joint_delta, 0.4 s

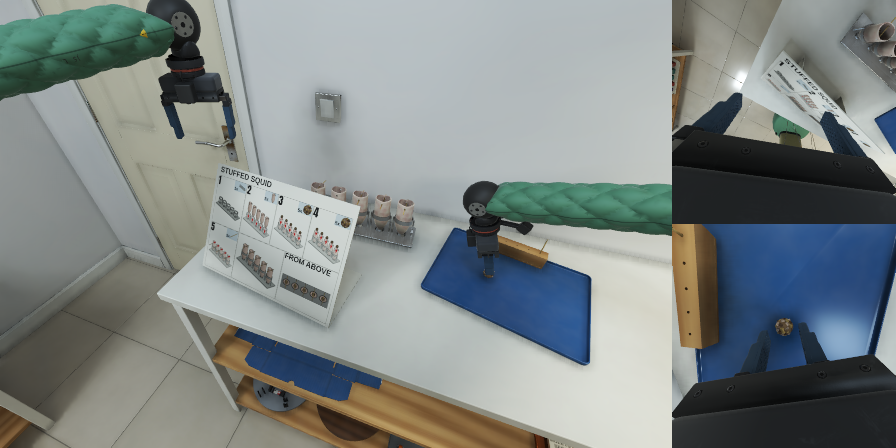R joints 93 58 -113 108 78 -89 -20, 701 -414 49, -11 -33 -94, -95 30 0, 40. L joints 105 50 -93 97 -80 98 -133, 806 298 375, 0 0 -100, 0 -100 0, 110. Torso joints 730. Base. Camera 151 -1 640, 77 0 -63, 0 -100 0

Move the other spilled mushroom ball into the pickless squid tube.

R495574555523557598440502 L500500500500500500500500 B500500500
